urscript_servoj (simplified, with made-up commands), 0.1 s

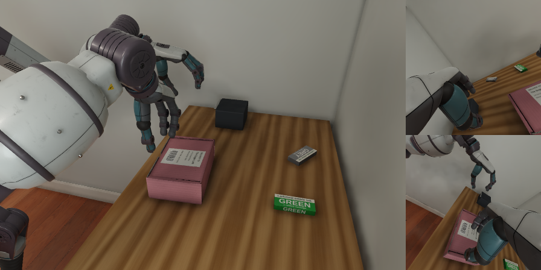R joints 84 28 -53 99 72 -77 -17, 723 29 182, 1 -2 -100, 28 96 -2, 57, tips 21 20 153, 30 97 155, 6 97 154. L joints 46 36 -8 122 20 -76 27, 748 310 203, 36 1 -93, -93 -5 -36, 61, tips 21 -18 153, 30 -99 155, 5 -99 154. Torso joints 438. Base. Camera 889 -539 534, -9 85 -51, 100 9 -1
right: servoj([1.4705, 0.4856, -0.9310, 1.7210, 1.2617, -1.3450, -0.3037])
right: rq_move(134)
right: set_thumb([0.021, 0.020, 0.153])
right: set_index([0.030, 0.097, 0.155])
right: set_middle([0.006, 0.097, 0.154])
left: servoj([0.7984, 0.6211, -0.1388, 2.1221, 0.3457, -1.3210, 0.4692])
left: rq_move(124)
left: set_thumb([0.021, -0.018, 0.153])
left: set_index([0.030, -0.099, 0.155])
left: set_middle([0.005, -0.099, 0.154])
set_torso([0.438])
set_base([0.000, 0.000, 0.0000])

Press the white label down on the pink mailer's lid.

right: servoj([1.4636, 0.5858, -0.8965, 1.7660, 1.3354, -1.3601, -0.3449])
right: rq_move(105)
right: set_thumb([0.021, 0.013, 0.153])
right: set_index([0.030, 0.103, 0.155])
right: set_middle([0.006, 0.103, 0.154])
left: servoj([0.8002, 0.6212, -0.1396, 2.1230, 0.3445, -1.3237, 0.4696])
left: rq_move(106)
left: set_thumb([0.021, -0.013, 0.153])
left: set_index([0.030, -0.103, 0.155])
left: set_middle([0.005, -0.102, 0.154])
set_base([0.000, 0.000, 0.0004])
